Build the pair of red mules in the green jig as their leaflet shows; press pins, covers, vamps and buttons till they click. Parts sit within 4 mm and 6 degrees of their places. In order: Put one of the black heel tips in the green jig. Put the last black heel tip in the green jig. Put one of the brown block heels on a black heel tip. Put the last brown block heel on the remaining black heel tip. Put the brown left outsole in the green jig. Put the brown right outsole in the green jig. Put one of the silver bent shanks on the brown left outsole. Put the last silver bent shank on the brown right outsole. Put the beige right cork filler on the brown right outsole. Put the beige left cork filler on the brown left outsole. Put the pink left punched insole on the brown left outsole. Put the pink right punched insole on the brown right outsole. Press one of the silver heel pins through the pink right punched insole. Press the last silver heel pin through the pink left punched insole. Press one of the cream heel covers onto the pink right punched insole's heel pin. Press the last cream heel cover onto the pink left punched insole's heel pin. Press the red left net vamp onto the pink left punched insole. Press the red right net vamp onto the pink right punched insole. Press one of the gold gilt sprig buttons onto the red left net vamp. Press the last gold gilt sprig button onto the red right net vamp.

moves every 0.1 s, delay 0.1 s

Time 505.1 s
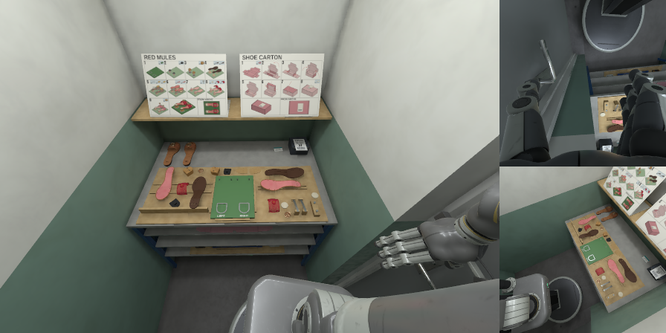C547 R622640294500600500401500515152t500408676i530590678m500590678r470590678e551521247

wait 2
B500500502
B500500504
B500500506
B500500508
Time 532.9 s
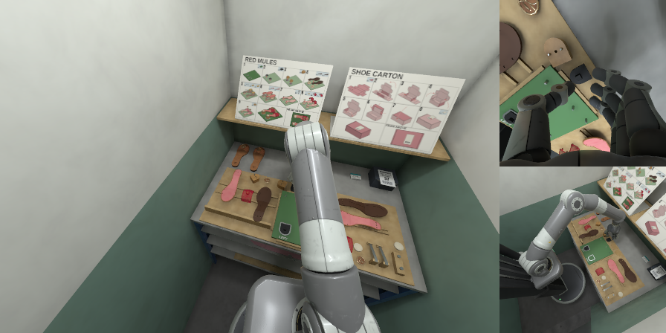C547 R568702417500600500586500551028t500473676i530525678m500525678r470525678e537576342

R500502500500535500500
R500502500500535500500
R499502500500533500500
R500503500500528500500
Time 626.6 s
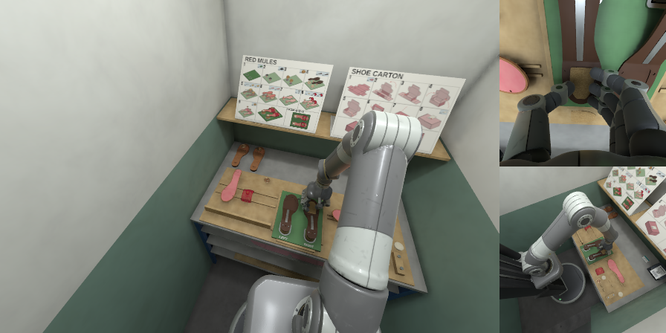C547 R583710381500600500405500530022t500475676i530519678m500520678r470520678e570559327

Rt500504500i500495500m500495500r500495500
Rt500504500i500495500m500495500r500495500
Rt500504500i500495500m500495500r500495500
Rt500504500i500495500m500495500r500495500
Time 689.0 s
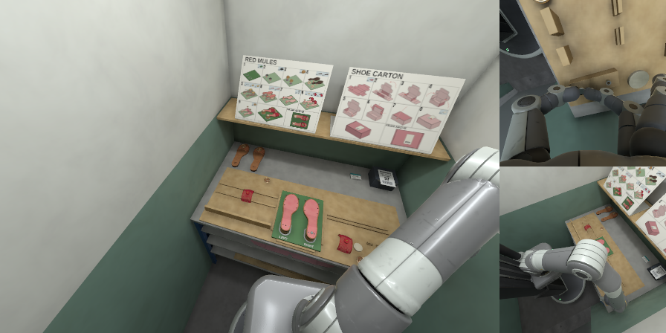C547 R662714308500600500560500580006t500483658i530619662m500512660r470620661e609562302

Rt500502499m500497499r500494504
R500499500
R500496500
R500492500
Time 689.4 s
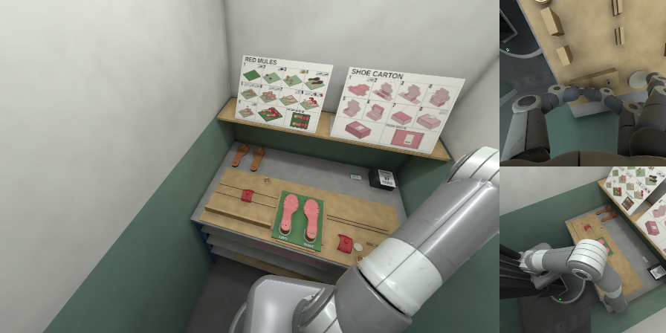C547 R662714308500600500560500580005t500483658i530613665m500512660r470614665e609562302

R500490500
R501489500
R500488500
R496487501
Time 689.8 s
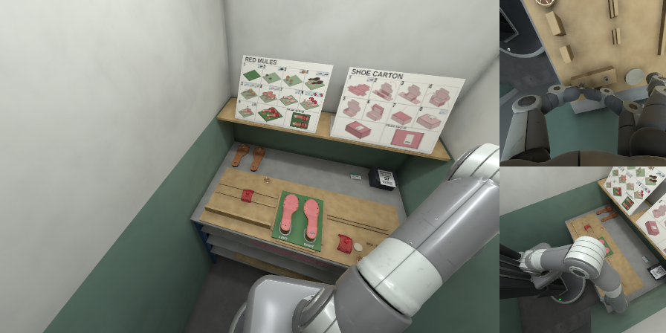C547 R662709308500600500560500580005t500483658i530613665m500512660r470613665e606559301

R485484506
R472482511
R457486516e468480509
R447492520
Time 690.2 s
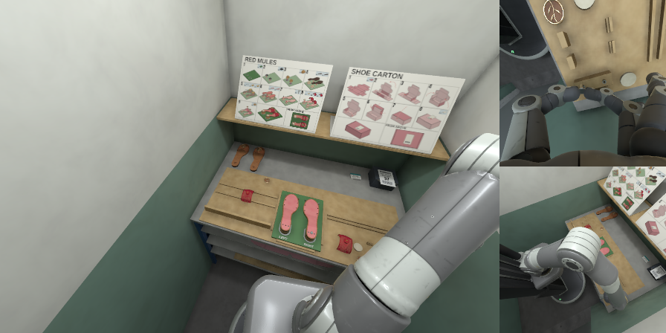C547 R653702311500600500560499580005t500483658i530613665m500512660r470613665e596551303

R443495522
R443496522
R442496522
R442495522
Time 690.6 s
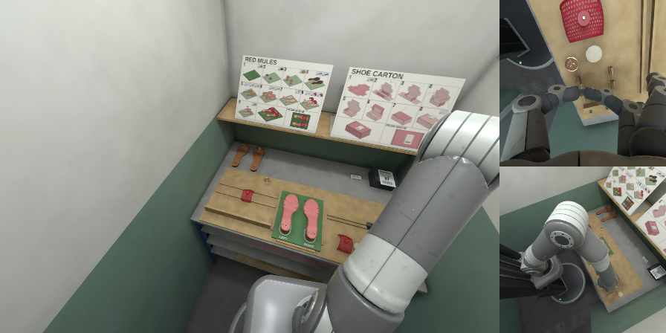C547 R628700321500600500560500580005t500483658i530613665m500512660r470613665e580544307

R443495522500501500500
R443496522
R443496522
R443496522
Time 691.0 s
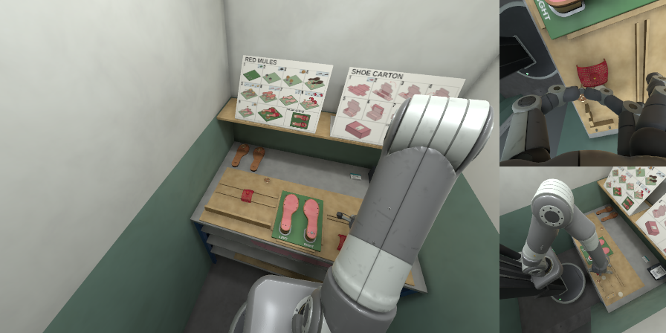C547 R602698331501600500561499579005t500483658i530613665m500512660r470613665e563539309

R442496522
R443495522
R443495522
R443496522e459500500
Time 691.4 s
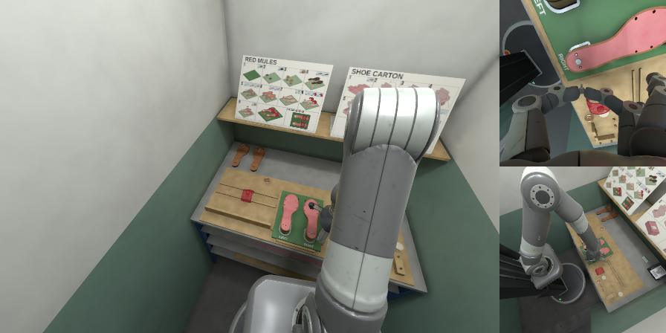C547 R577696340501600500561499579005t500483658i530613665m500512660r470613665e545537309

R444496521e460501499
R447498520e465503498
R456503517
R466508514
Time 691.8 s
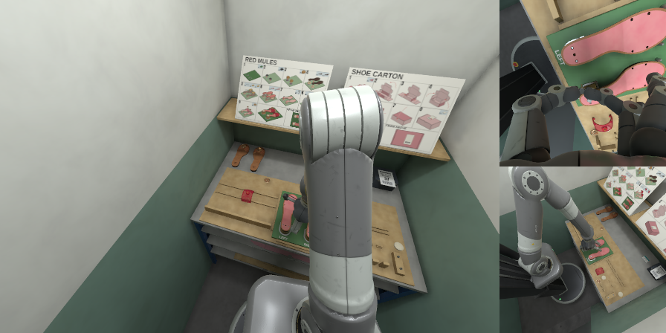C547 R552695350501600500561499579005t500483658i530613665m500512660r470613665e529539309

R479511508500500501500
R491512503
R498507501
hold
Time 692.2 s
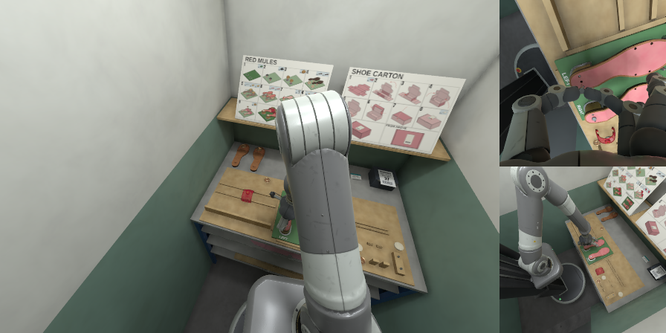C547 R545699352501600500561500579005t500483658i530613665m500512660r470613665e526542312

R500500500
hold
hold
R500502500
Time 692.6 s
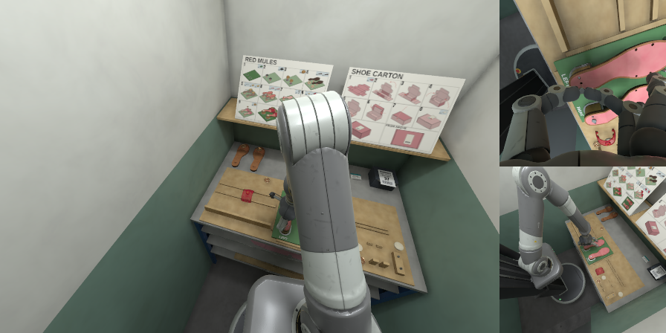C547 R544700353500600500561500579005t500483658i530613665m500512660r470613665e526542313

R500504499
R500506499
R500506499
R500505500
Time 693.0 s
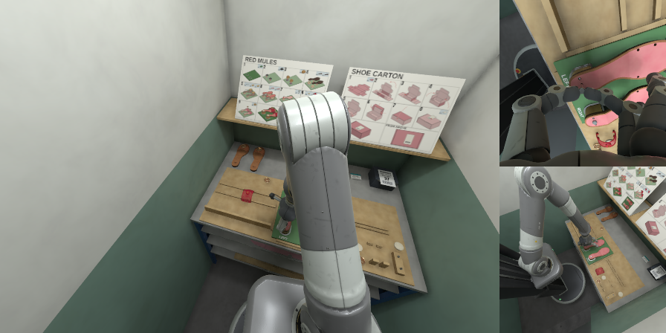C547 R544702352500600500561500579005t500483658i530613665m500512660r470613665e527543315

R500505500
R500506500
R500506500
R500506500
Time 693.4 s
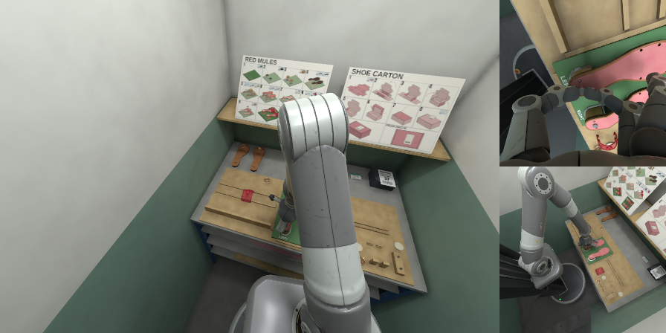C547 R544704352500600500561500579005t500483658i530613665m500512660r470613665e527545316

R500506500
R500506500
R500505499
R500499500
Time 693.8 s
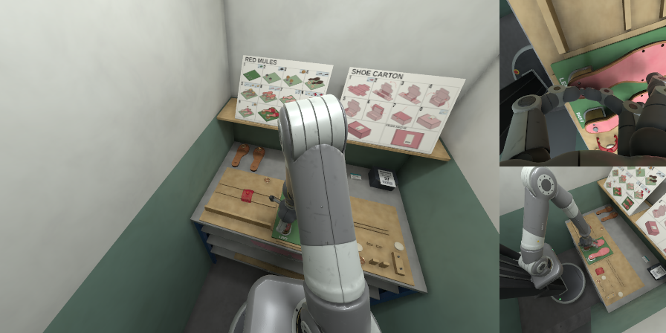C547 R544706353500600500561500579005t500484657i530613665m500512660r470613665e528546318

R500499500
hold
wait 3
R500500499m500495497
R500503499t500503499i500500501m500494496r500500501
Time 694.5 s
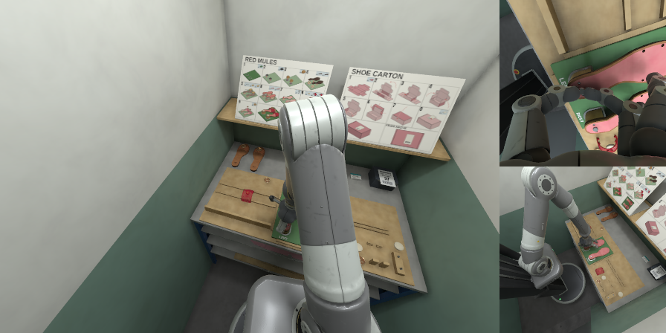C547 R544706352500600500561500579005t500483658i530613665m500512660r470613665e528546318

R500506500
R500508500m500494497
R501510500i500499500r500500499
R501511500t500502501i500502499r500502498
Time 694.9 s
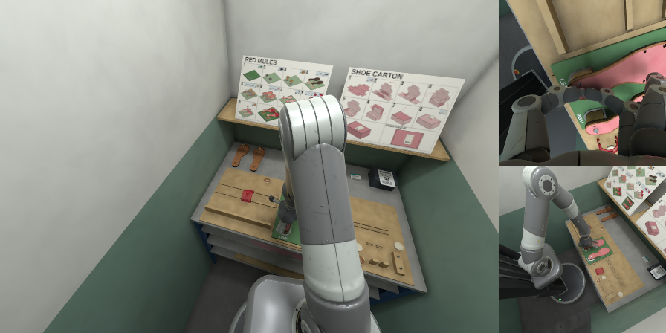C547 R544708353500600500561500579006t500483657i530613666m500512659r470613666e528547320

R500509501i500501499r500501499
Rt500504500i500499500m500494499r500499500
Ri500499500
hold
hold
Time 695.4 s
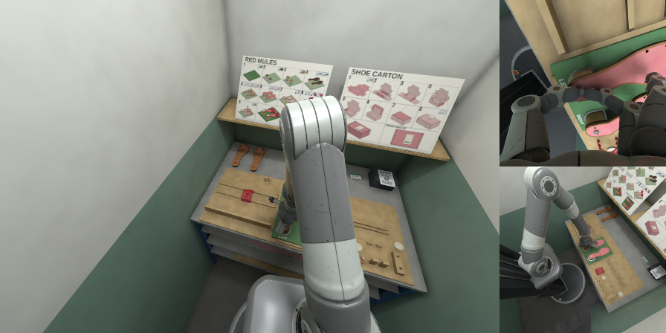C547 R544708353500600500561500579006t500483656i530613665m500512659r470613666e529547320

R500498501t500502500i500500501m500497500
R500497501t500500501i500499501m500499500
R500498500t500498499m500502499
Rt500497499i500499500m500503499
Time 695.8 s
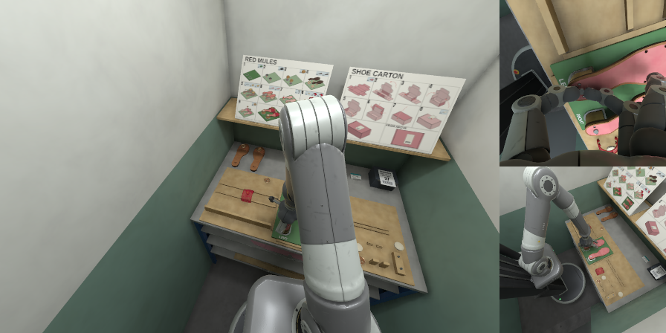C547 R544707352500600500561500579006t500483658i530613667m500512659r470613666e528546318

Rt500495500m500505500
Rt500491501i500504497m500509500r500503498
Rt500493500i500508495m500508501r500507495
Rt500496500i500509493m500506501r500509494
